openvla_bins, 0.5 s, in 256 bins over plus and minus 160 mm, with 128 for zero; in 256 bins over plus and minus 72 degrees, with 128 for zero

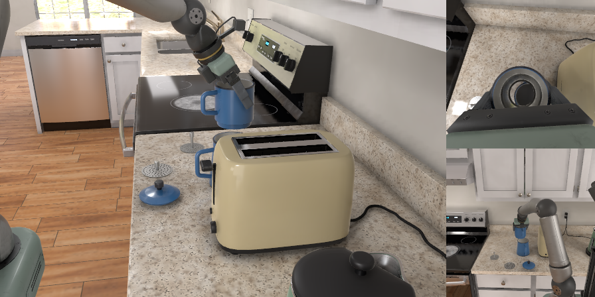R 36 -124 1010, 49 70 52, 38 37 -85, 93. Base. Camera 507, 0 -92 -40

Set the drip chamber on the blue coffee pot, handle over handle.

124 144 117 128 131 129 192 128 128 128
